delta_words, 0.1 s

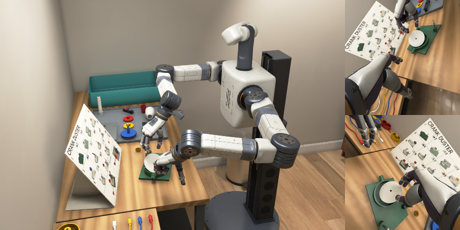R -103 803 1261, -1 100 0, -84 -1 -55, 33, tips 15 23 125, 24 70 126, 6 71 125, -10 40 66, -22 39 59. L -26 794 1045, 0 100 0, 78 0 -63, 96, tips 15 12 123, 23 -106 124, 6 -106 125, -10 -40 66, -22 -39 60. Base. Camera 926, -1 45 89, 100 2 0

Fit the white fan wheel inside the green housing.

R left 2 down 1 away 3 tipnear 1 ccw 5 tipleft 2 close 8t500504500i500496500m500495500r500500500l500500500 L right 0t500500500i500500500r500500500l500500500 B500500500
